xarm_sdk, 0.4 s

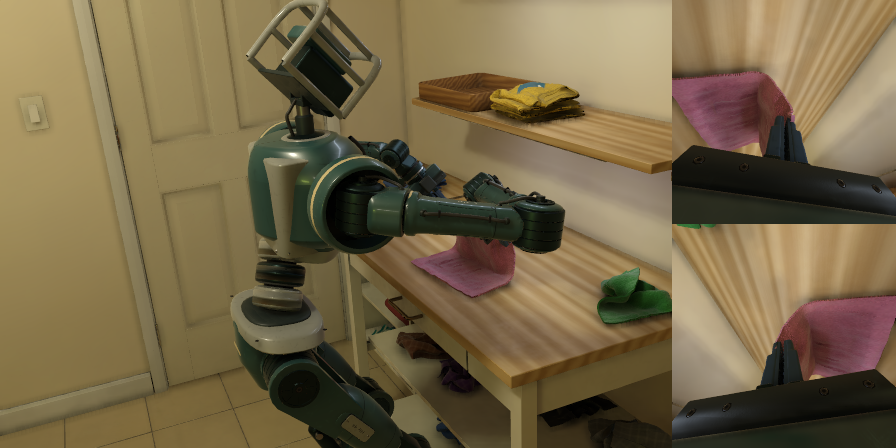R 482 -27 898, 51 36 -78, -83 -4 -56, 3. L 463 209 909, 54 -36 -76, 82 3 57, 3. Base. Camera -376 -1358 1524, 30 89 -33, 93 -35 -9
right.set_servo_cartesian([482.4, -27.3, 898.4, -144.2, 16.0, -76.2])
right.set_gripper_position(23)
left.set_servo_cartesian([462.7, 209.2, 908.7, 143.5, 18.1, 79.2])
left.set_gripper_position(22)
base.move(0.0, 0.0, 0.0)

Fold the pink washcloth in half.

right.set_servo_cartesian([459.1, -29.0, 886.7, -141.4, 15.1, -74.5])
right.set_gripper_position(8)
left.set_servo_cartesian([430.0, 205.5, 896.7, 140.7, 17.1, 78.8])
left.set_gripper_position(23)
base.move(-0.1, 0.1, 0.0)
